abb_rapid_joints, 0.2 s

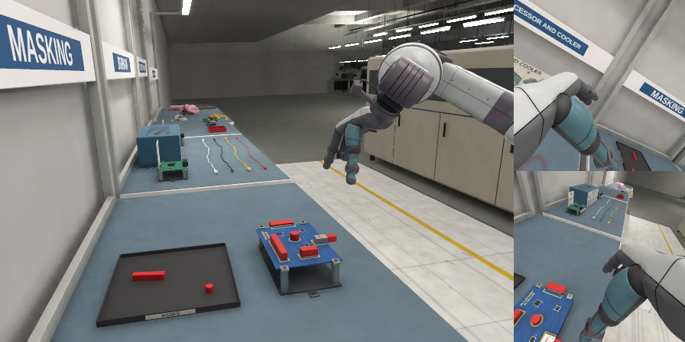R joints 61 114 -11 137 81 -106 147, 471 -541 197, 30 -8 -95, -29 -96 -1, 86, tips 21 -14 152, 22 130 153, 9 55 93. L joints 84 18 -7 125 53 -79 71, 713 39 357, 18 -92 -34, -96 -10 -26, 119, tips 21 14 152, 30 -130 154, 6 -130 154. Torso joints 287. Base. Camera 1048 144 434, -44 -86 -26, -88 47 -3
T_ROB_R: MoveAbsJ [60.8,113.6,-11.1,136.7,81.2,-105.9,147.4], vmax, fine, tool0;
T_ROB_R: g_MoveTo 85.7;
T_ROB_R: Set_thumb [21.4,-14.1,151.8];
T_ROB_R: Set_index [22.0,129.5,152.8];
T_ROB_R: Set_middle [8.8,54.6,93.0];
T_ROB_L: MoveAbsJ [84.5,18.0,-7.3,125.0,52.6,-79.4,71.3], vmax, fine, tool0;
T_ROB_L: g_MoveTo 119.0;
T_ROB_L: Set_thumb [21.4,13.5,151.9];
T_ROB_L: Set_index [29.9,-129.6,153.6];
T_ROB_L: Set_middle [5.8,-130.1,154.5];
Set_torso [286.9];
Set_base [0.0,0.0,0.0];

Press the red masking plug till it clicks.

Stop;
